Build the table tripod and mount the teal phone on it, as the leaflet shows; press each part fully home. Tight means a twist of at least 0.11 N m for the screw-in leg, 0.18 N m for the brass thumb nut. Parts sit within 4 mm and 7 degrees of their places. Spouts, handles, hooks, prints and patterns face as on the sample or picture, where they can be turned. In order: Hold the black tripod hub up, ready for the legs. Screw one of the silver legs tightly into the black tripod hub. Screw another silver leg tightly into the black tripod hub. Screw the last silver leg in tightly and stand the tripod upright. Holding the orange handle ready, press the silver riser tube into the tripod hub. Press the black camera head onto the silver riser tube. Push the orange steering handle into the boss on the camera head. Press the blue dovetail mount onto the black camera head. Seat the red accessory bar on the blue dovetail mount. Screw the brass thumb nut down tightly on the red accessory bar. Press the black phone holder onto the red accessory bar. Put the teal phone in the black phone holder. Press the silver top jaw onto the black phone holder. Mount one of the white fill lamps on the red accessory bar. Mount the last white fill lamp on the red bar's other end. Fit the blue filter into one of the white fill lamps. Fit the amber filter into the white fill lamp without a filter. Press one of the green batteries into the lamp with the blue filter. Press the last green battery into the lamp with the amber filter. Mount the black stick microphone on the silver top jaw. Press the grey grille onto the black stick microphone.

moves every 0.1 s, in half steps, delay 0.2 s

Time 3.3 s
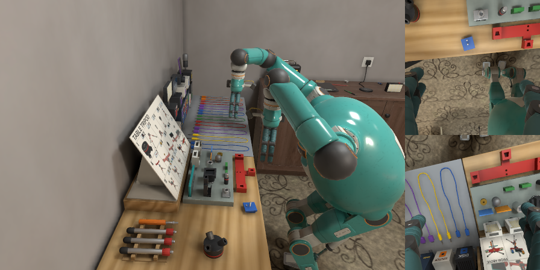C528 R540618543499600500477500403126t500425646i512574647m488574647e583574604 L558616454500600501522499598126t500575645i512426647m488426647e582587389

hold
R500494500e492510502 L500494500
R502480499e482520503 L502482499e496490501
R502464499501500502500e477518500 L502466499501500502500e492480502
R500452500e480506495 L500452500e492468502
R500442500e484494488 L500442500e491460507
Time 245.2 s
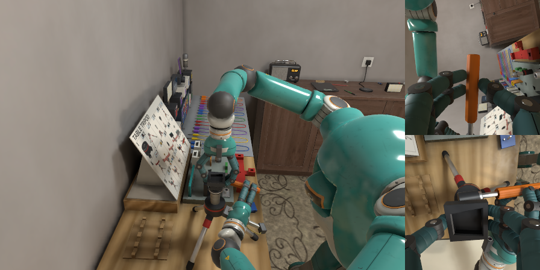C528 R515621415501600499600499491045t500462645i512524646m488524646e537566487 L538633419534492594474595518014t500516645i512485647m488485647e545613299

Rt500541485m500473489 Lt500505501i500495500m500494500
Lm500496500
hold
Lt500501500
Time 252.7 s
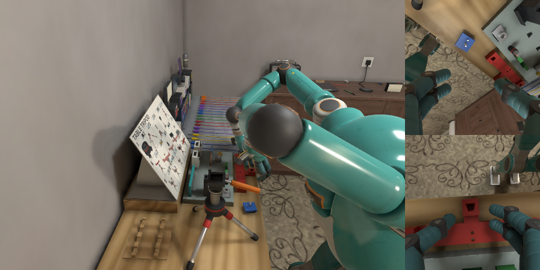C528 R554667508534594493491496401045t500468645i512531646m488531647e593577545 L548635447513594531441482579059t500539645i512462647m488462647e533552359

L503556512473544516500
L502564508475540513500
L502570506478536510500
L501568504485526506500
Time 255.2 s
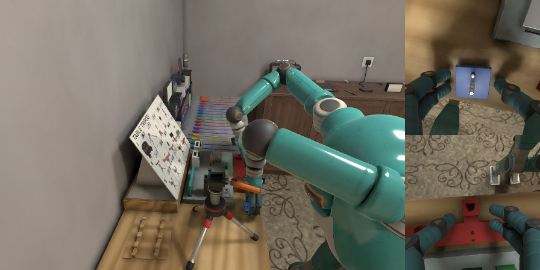C528 R554667508534594493491496401045t500468645i512531646m488531647e593577545 L551680451501600496490504599059t500539645i512462647m488462647e538576395

Lt500495500i500505500m500506500
Lt500495500i500505500m500506500
Lt500495500i500505500m500506500
Lt500495500i500505500m500506500
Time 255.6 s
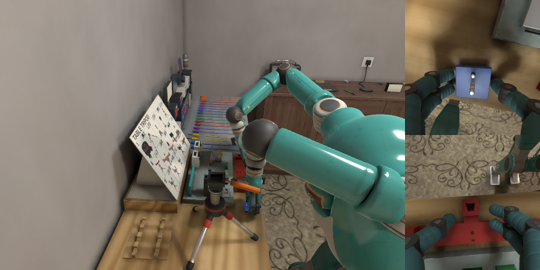C528 R554667508534594493491496401045t500468645i512531646m488531647e593577545 L551680451501600496490504599048t500533646i512468647m488469647e538576395

Lt500500499i500502500m500501500
Lt500486496i500511497m500511497
Lt500472490i500521494m500522493
L500498500t500462483i500529489m500530488
L500482500
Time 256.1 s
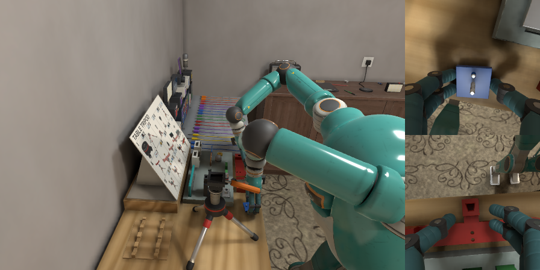C528 R554667508534594493491496401045t500468645i512531646m488531647e593577545 L551680451501600496490504599044t500532646i512471647m488471648e537576395

L498460501i500529489m500530488
L493434504
L484414511
L474402510500502500500
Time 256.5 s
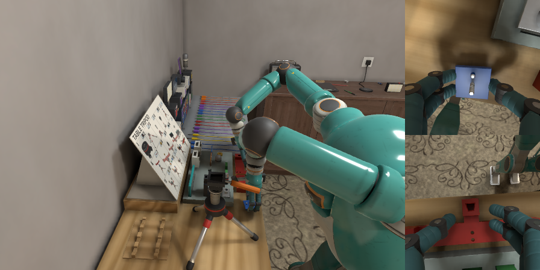C528 R554667508534594493491496401045t500468645i512531646m488531647e593577545 L551676451501600496490504599039t500528645i512472646m488472647e537573394

L464402504499504498500
L457402495499504498500
L455404488500506500500
L455406480500506500500
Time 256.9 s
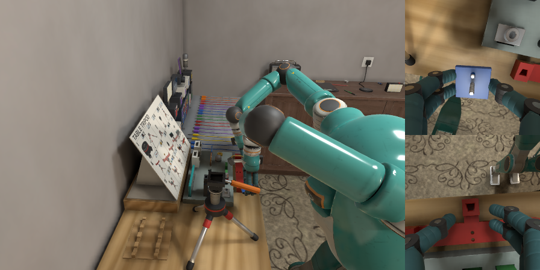C528 R554667508534594493491496401045t500468645i512531646m488531647e593577545 L546659453500600497491503600039t500528645i512472646m488472647e537564388

L456410469498506501500
L456414461498506501500e502458449
L456416456500506500500e504458449
L457418450500504500500
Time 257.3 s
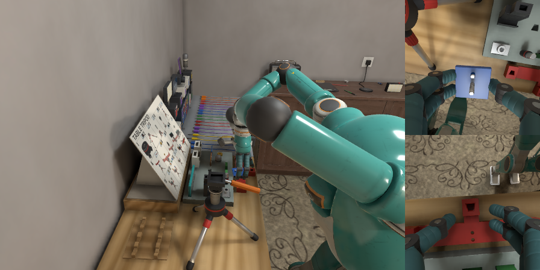C528 R554667508534594493491496401045t500468645i512531646m488531647e593577545 L535636448500600496496504600039t500528645i512472646m488472647e536555379

L456422442500504500500
L457428435498506501500
L458430431498506501500
L459438428500504500500
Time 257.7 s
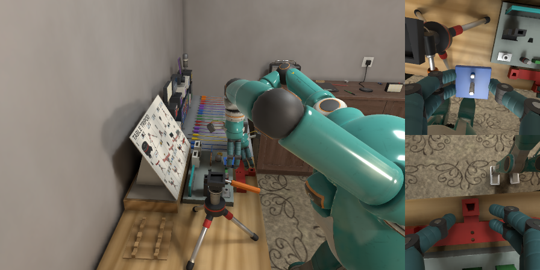C528 R554667508534594493491496401045t500468645i512531646m488531647e593577545 L526618438500600497500503600039t500528645i512472646m488472647e537548367

L460448426500504500500
L469474436
L478498450
L488518472
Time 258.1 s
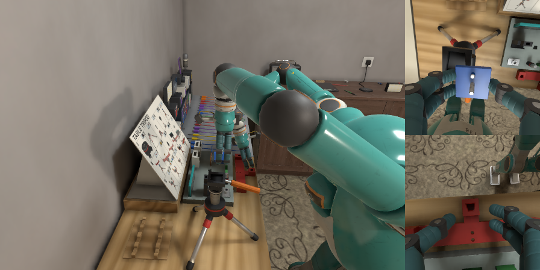C528 R554667508534594493491496401045t500468645i512531646m488531647e593577545 L517605423499600497504503600039t500528645i512472646m488472647e537544353

L495524491
L500516500
L501506502
hold
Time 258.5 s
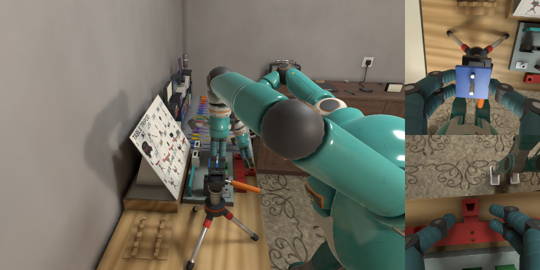C528 R554667508534594493491496401045t500468645i512531646m488531647e593577545 L514607416499600496504504600039t500528645i512472646m488472647e537545346

hold
L501514502e501498504
L502526506501502502500
L504528505501504502500
